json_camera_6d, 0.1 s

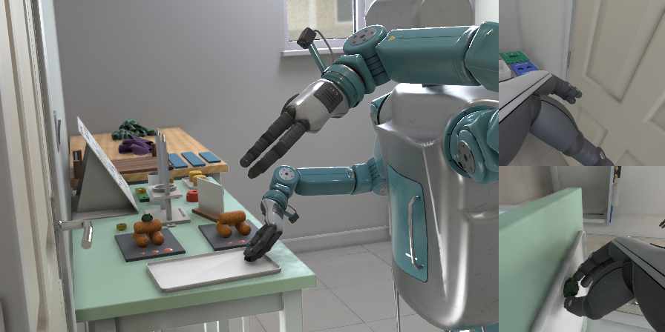R 5 208 1587, -64 76 -13, 28 7 -96, 26, tips 15 25 124, 21 66 126, 4 67 125. L 11 -17 895, -72 65 26, 14 -23 96, 96, tips 15 12 123, 21 -106 124, 4 -106 125. Base. Camera 537, -5 -98 -20
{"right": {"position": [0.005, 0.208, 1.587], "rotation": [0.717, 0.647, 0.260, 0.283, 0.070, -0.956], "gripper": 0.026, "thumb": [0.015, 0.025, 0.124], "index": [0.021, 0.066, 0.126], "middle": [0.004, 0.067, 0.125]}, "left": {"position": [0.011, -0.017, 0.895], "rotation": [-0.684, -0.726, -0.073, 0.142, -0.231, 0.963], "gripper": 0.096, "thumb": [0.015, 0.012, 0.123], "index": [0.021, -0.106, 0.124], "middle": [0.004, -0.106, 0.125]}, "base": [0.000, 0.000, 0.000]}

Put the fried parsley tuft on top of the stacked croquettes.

{"right": {"position": [0.004, 0.201, 1.588], "rotation": [0.717, 0.647, 0.260, 0.283, 0.070, -0.956], "gripper": 0.011, "thumb": [0.015, 0.030, 0.124], "index": [0.021, 0.063, 0.125], "middle": [0.004, 0.067, 0.125]}, "left": {"position": [0.011, -0.017, 0.895], "rotation": [-0.684, -0.726, -0.073, 0.142, -0.231, 0.963], "gripper": 0.096, "thumb": [0.015, 0.012, 0.123], "index": [0.021, -0.106, 0.124], "middle": [0.004, -0.106, 0.125]}, "base": [0.000, 0.000, 0.000]}
